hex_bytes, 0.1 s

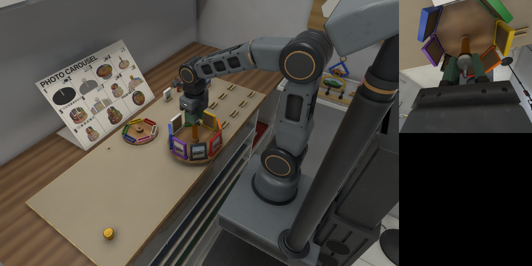R -23 609 721, 0 100 0, 61 0 79, 29. Base. Camera 770, -1 69 72, 100 1 0

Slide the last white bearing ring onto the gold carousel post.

801800822800800800CCA800800800
